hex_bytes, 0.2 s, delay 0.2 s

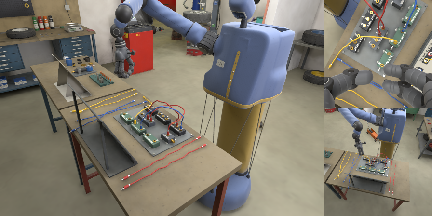R -202 518 1245, 15 99 -2, -45 5 -89, 16, tips 0 -20 158, 15 18 160, -15 19 160. Base. Camera 830, 1 51 86, 100 -1 0

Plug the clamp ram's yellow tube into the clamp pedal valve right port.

8027FF7FF800800800E4F800800800800800800800800800563741800
